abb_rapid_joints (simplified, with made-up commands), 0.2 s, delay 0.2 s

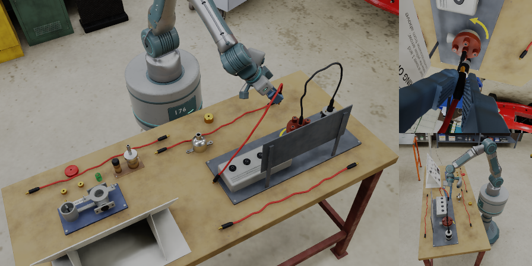R joints -1 19 106 46 52 -103, 576 155 271, 18 57 -80, -97 25 -3, 12. Torso joints 195. Base. Camera 1316 -593 1212, -59 34 -73, 55 83 -6
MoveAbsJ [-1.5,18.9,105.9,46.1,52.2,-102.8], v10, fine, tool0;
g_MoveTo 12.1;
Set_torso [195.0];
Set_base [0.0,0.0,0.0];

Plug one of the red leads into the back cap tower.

MoveAbsJ [-5.7,32.4,97.8,50.9,50.2,-106.4], v300, fine, tool0;
g_MoveTo 0.0;
